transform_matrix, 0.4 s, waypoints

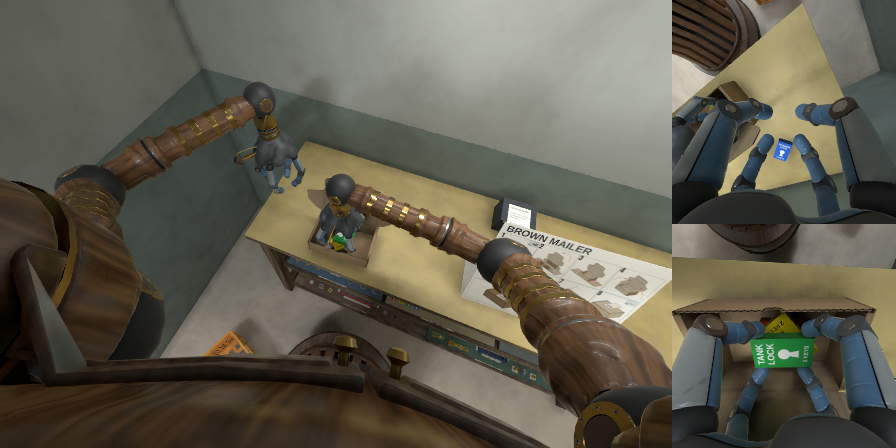R 529 95 61, 4 -1 -100, 79 61 3, 78, tips 0 -50 178, 49 -2 177, -3 48 178, -50 2 178. L 619 314 193, -12 -9 -99, -5 100 -8, 52, tips 0 36 179, 35 0 179, 0 -36 179, -35 0 178. Base. Camera 102 17 916, 48 11 -87, 22 -98 0
right matrix: -0.610 0.792 0.038 0.529 0.792 0.610 -0.007 0.095 -0.029 0.026 -0.999 0.061; gripper: 0.078; thumb: 0.000 -0.050 0.178; index: 0.049 -0.002 0.177; middle: -0.003 0.048 0.178; ring: -0.050 0.002 0.178
left matrix: -0.992 -0.051 -0.118 0.619 -0.041 0.995 -0.090 0.314 0.122 -0.084 -0.989 0.193; gripper: 0.052; thumb: 0.000 0.036 0.179; index: 0.035 0.000 0.179; middle: 0.000 -0.036 0.179; ring: -0.035 0.000 0.178
base: 0.000 0.000 0.000

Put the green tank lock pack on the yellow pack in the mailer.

right matrix: -0.609 0.792 0.037 0.529 0.792 0.610 -0.007 0.095 -0.028 0.025 -0.999 0.061; gripper: 0.095; thumb: 0.000 -0.055 0.179; index: 0.055 0.000 0.178; middle: 0.001 0.060 0.179; ring: -0.055 0.000 0.179
left thumb: 0.000 0.036 0.178; index: 0.035 -0.001 0.179; middle: 0.000 -0.036 0.178; ring: -0.036 0.000 0.178
